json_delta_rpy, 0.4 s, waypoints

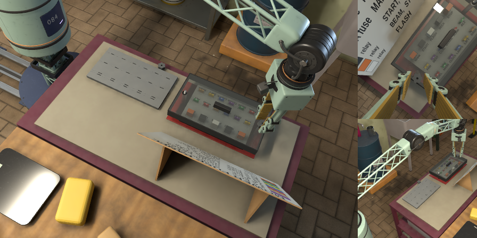R 1119 -141 970, 1 0 -100, -50 87 0, 39. Base. Camera 1022 -716 1800, -16 47 -87, 89 44 8

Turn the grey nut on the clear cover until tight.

{"arm": {"position": {"x": 0.6, "y": -0.6, "z": -1.1}, "rotation": {"roll": 0.0, "pitch": 0.0, "yaw": 39.2}}, "base": {"forward": 0.1, "left": 0.0, "turn_left": 0.0}}
